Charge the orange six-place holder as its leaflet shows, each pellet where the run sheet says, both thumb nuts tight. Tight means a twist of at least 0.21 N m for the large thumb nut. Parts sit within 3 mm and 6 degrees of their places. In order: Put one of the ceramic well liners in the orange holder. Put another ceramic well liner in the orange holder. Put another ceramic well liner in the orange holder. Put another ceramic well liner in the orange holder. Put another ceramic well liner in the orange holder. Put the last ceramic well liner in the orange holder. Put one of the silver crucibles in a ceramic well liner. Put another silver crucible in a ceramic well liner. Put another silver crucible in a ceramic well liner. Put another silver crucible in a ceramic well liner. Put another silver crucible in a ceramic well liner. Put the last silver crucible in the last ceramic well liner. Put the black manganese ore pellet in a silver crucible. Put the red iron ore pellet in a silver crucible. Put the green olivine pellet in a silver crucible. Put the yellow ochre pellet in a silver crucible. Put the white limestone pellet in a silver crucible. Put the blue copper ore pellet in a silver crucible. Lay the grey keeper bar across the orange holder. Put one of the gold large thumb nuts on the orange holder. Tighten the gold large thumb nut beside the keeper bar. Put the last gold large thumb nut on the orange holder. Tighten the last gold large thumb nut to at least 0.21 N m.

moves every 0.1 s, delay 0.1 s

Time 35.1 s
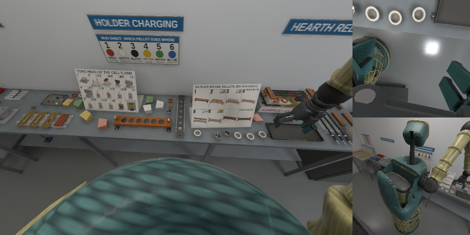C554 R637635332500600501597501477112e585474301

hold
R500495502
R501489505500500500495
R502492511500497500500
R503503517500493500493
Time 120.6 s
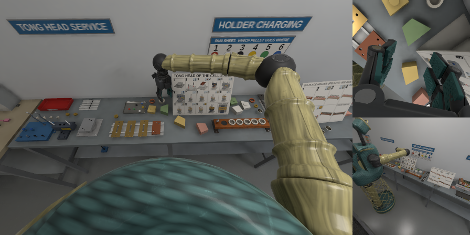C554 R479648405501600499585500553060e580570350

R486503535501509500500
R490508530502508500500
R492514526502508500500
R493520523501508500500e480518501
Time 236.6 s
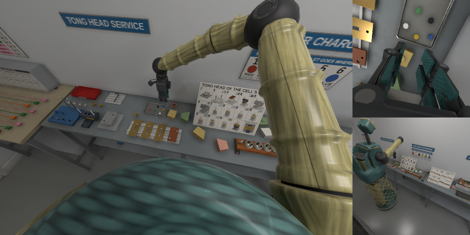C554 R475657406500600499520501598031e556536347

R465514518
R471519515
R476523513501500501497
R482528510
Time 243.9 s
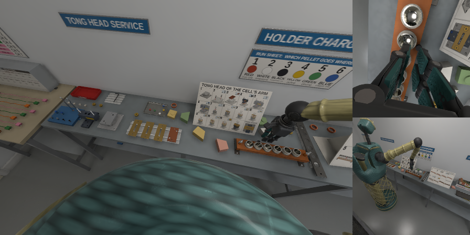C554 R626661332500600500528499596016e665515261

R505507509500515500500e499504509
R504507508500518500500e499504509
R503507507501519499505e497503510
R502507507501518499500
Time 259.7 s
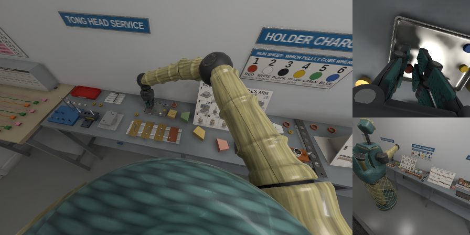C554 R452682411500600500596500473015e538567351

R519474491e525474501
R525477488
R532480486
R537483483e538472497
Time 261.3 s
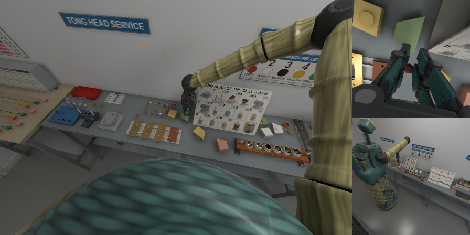C554 R523664377499600501596501473015e603528334

R548496477e538489477
R549496477499500499500e539490475
R548495477e538490473
R548496476e538491471
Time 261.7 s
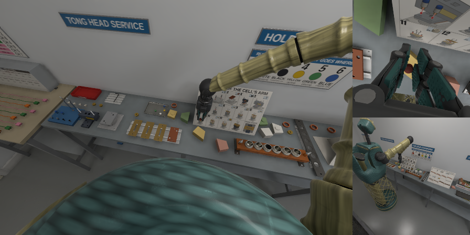C554 R544662367500600501596501473015e620523323

R548496476e538492469
R548496477e538493467
R549495477e536494465
R549496476e536494462
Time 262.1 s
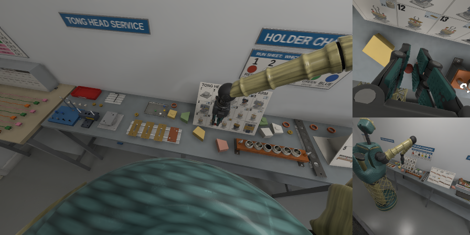C554 R565660356500600501596501473015e637520308

R548496476e535496461
R548496476e534498459
R548498477e533500458
R547501477e531503458
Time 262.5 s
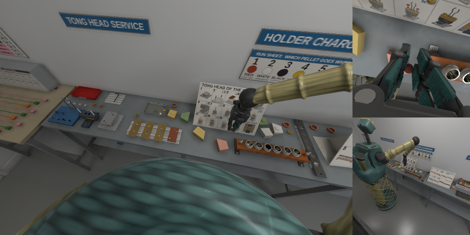C554 R586659346500600501596501473015e652519290

R545504478e528506460
R540508480e523508466
R533512484499500499500e517509475
R527516487e513510483
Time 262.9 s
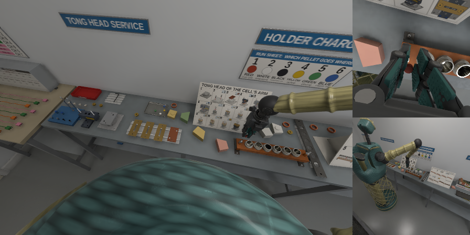C554 R603663338500600501596501473015e663523275

R519519490e509510492
R513521493e505511500
R507521496
R503517499
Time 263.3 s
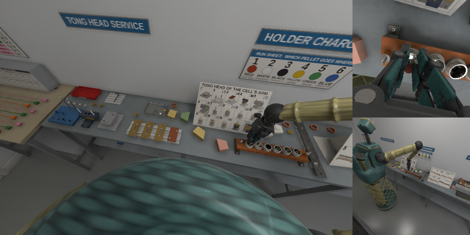C554 R610671335500600500596500473015e666528274

R501509500
hold
hold
R500501500500500500513
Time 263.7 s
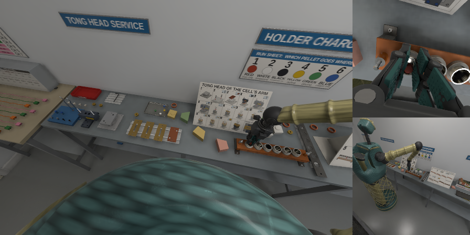C554 R610673335500600500596500473015e666529275

hold
hold
hold
hold
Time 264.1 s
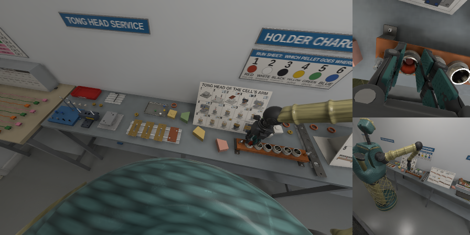C554 R610673335500600500596500473029e666529275

R499501500
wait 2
R498491500
R496480502e501490491
R491475504e498488494
R485477507e494487501
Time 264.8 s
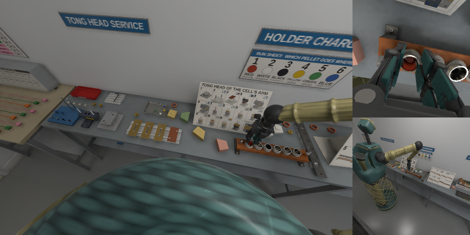C554 R609669335500600500596500473028e665526272

R478480511e489488511
R472484515e485489520
R465489518e480490529
R459493521e476493536
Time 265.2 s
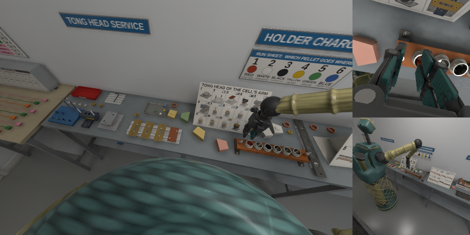C554 R599661340500600500596500473028e659521281

R454497523e471496542
R451501525e468498544
R450505525e466502545
R450506525e465504543
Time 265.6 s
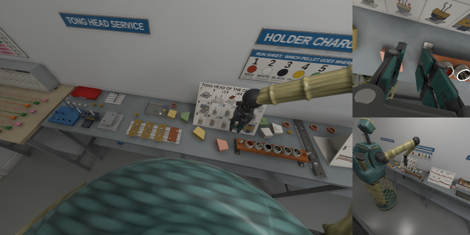C554 R579660350501600499596499473028e645519300

R450506525e464506541
R450507524e464507538
R451507525e463508536
R452507525e463509533
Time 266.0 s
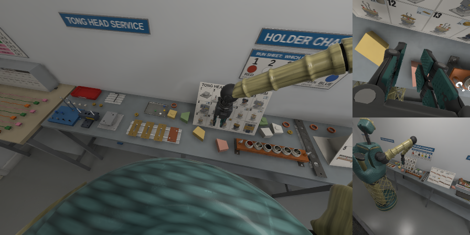C554 R558663360501600499596499473028e628522317

R451507525e461511532
R450507524e461513530
R450506525e462513527
R451507525e462514525
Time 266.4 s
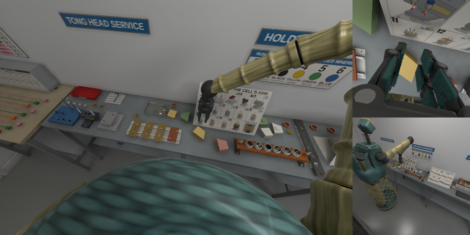C554 R537666371501600499596499473028e611528331

R451507525502500500500e461514523
R451507524e462515521
R451506524e460516520
R451506525e460517518
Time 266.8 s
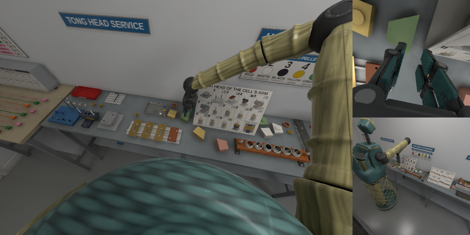C554 R515669382501600500596499473028e593535341

R451507524e460518516
R451507524e459520515
R451507524e459520513
R452507525501500501500e459521511
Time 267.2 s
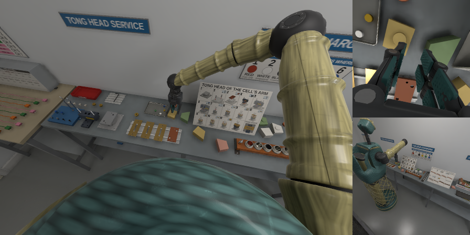C554 R497671391501600499596499473028e579542346

R451507524e458524510
R451507524e457524508
R453508524e457525506
R456510522e459527504
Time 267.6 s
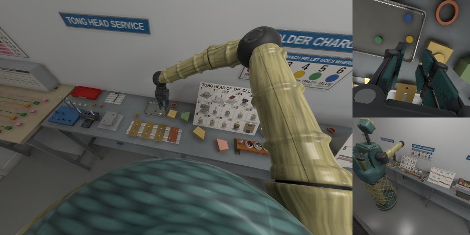C554 R473675403500600499596499473028e556555351

R466510517
R478509512
R490505506
R498501502
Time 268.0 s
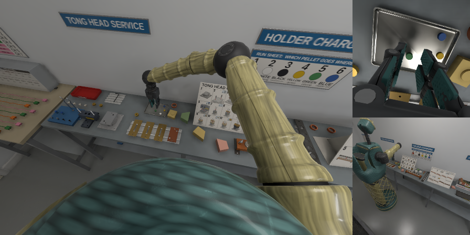C554 R460679410500600499596499473028e545562351

hold
hold
R503509500
R505517500
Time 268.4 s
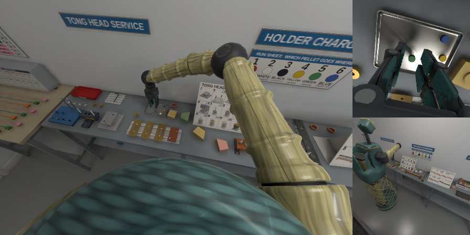C554 R460679410500600500596500473028e545563351

R504521499
R503519500e501515501
R501516500
R501513500
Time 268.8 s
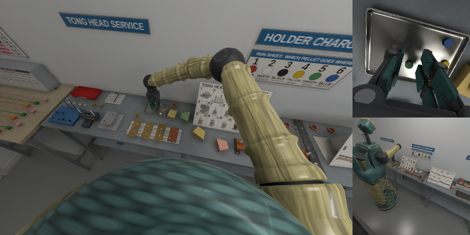C554 R461687410500600500596500473028e545567352

R500507500
hold
R500502500500500500484
hold
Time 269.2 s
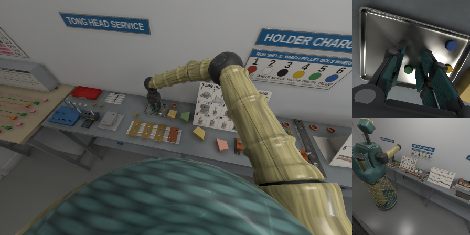C554 R462690410500600500596500473028e545570352

hold
hold
hold
hold
R501489499
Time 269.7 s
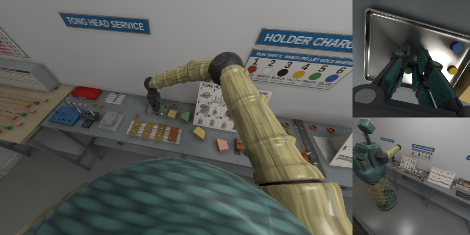C554 R462690410500600500596500473015e545570352

R502476499
R505466498e512475499
R509465495e516475499
R514466495e519473498
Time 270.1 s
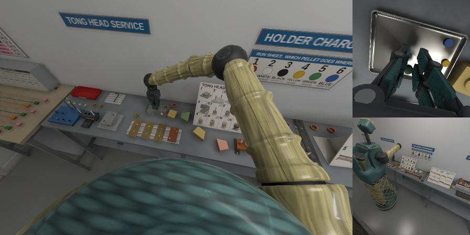C554 R463682409500600501596500473015e547563352

R518470494e521473497
R522475491e523476497
R526477489e527477496
R532481487e532477494
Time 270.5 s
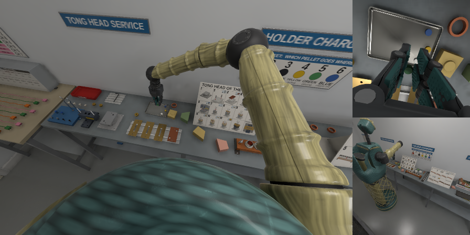C554 R471667406500600501596500473015e560548350

R537485485e535479493
R541489483e538479491
R545493481e540481490
R549497479e542486489
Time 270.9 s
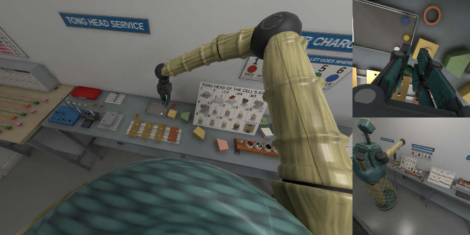C554 R485661400500600501596501473015e572540347

R551499479e542486487
R552501478e541487485
R551501478e541488484
R551501478e542489482
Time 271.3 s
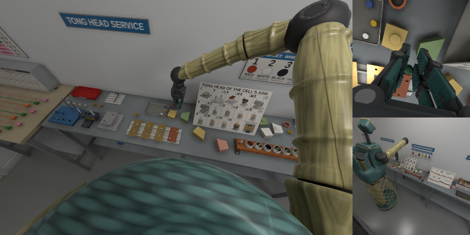C554 R509661389499600501596501473015e595532339

R552501478e540490481
R553502478e541492479
R552501478e540492477
R552500478499500499500e540493475
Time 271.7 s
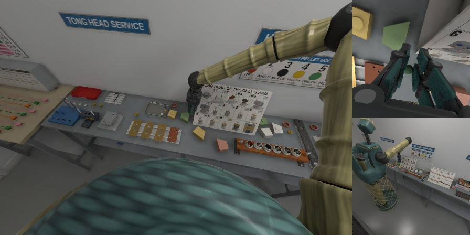C554 R529662381499600501596501473015e608529333

R551501477e539494474
R551501478e540495472
R552501478e539496470
R552501478e538496468
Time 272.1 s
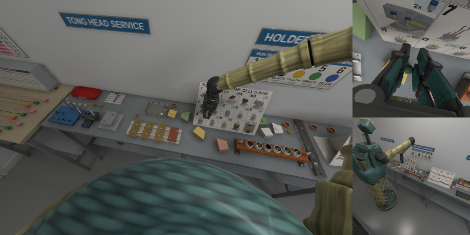C554 R554662370500600501596501473015e630526317

R551500478e536497467
R550501478e536498465
R551501478e535500463
R551501478e534501461
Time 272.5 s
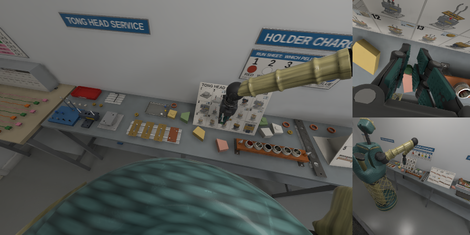C554 R576663361500600501596501473015e647525302

R551500478e533502459
R551500477e531503457
R551501477e530504456
R551501477e528506455
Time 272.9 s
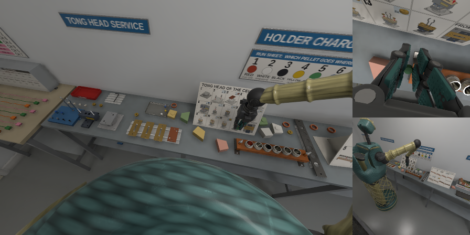C554 R595663352500600501596501473015e657526287

R551500478499500499500e526506454
R551501478e524509453
R551501478e522510452
R551500478e520511451
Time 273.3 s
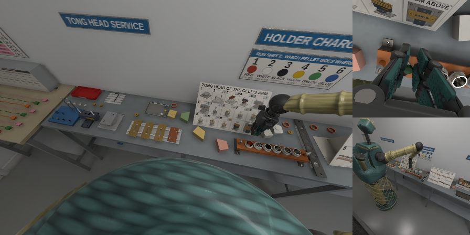C554 R620664341500600501596500473015e672531261

R551500478e518512450
R552500478499500500500e516515450
R551500478e513517452
R547502480e511518456
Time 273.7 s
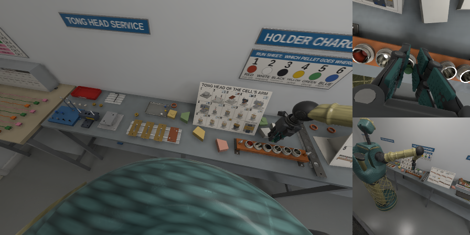C554 R643664332499600501596501474015e680538238

R541506482e508518466
R532512487e505514480
R523517491e503511491
R512519495e501507503
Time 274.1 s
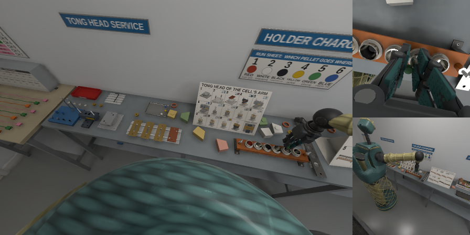C554 R659669325499600500596501473015e682545228

R504517498e500503508
R501509500e500501506
Re500501501
hold
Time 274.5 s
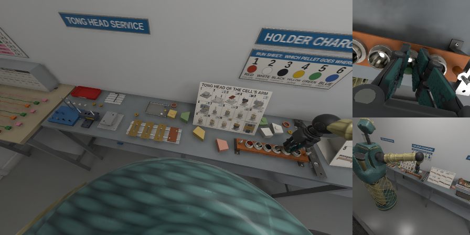C554 R661674324500600500596500473015e682546229

R500501500
hold
R499501502
R499501503500500499513
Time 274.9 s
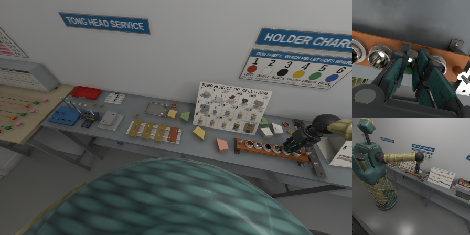C554 R661674324500600500596500473015e682546229

hold
hold
R500501500
hold
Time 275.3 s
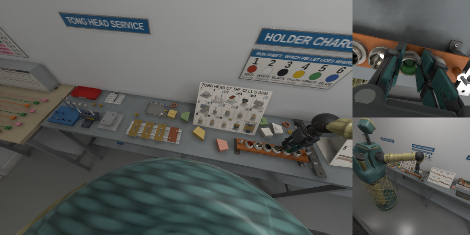C554 R661674325500600500596500474029e682545231

hold
R498490501
R496480502e500497490
R490474505500499500500e500495491
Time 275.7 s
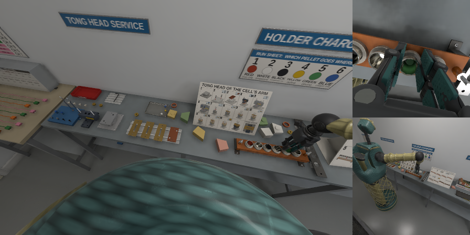C554 R660671325500600500596500473028e682544228

R484474507500498500500e498490500
R477478510500495500500e496485509
R470481514500493500500e494482519
R462484517500492500500e492480528
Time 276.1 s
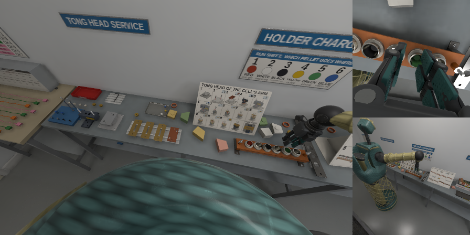C554 R653661328500600500598500479028e680539232

R457486520500491500500e489479537
R453491521500489501500e487481542
R450494523500489501500e485482546
R448496523500489501500e482484549
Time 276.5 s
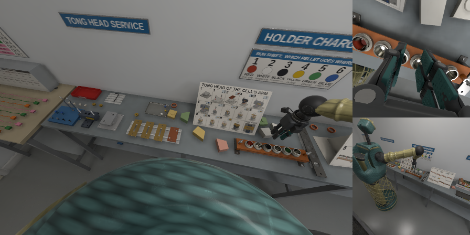C554 R634656337500600500600500493028e675530250

R448497523500489501500e480486549
R449498524500489501500e479489548
R449499524501490501500e477492548
R449499523501490501500e476493546
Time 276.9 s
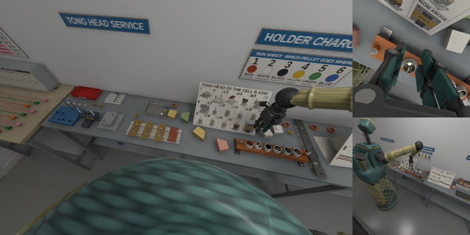C554 R612655347500600500600500509028e665524272

R448498523500489501500e474494545
R448498523500489500500e472496544
R449499523501489500500e471498542
R449498524501489501500e469498541
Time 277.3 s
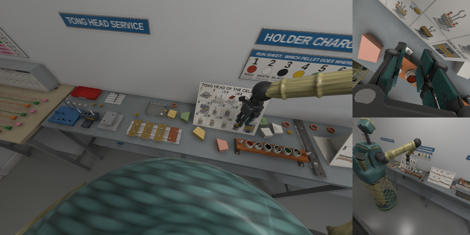C554 R590655356501600500597499525028e652522292

R449498523500489501500e469500539
R448499523500489501500e468502538
R449499523501489501500e467503536
R449499523501489501500e466503534
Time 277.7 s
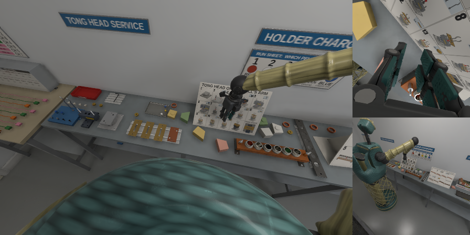C554 R568654366501600500591500541028e638522309

R449498523500490501500e465505533
R449499523500490501500e465507531
R449499523501489500500e464507529
R449499522501489500500e463508528
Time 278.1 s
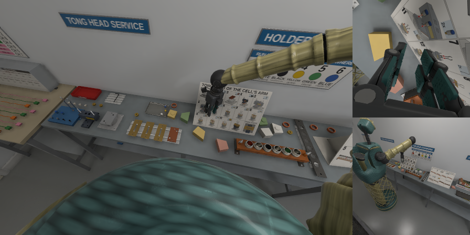C554 R547654376500600500584500554028e622525323

R449498523500489501500e463509526
R449498522500489501500e462511525
R449499523501489501500e463512523
R450499522501490501500e463512521
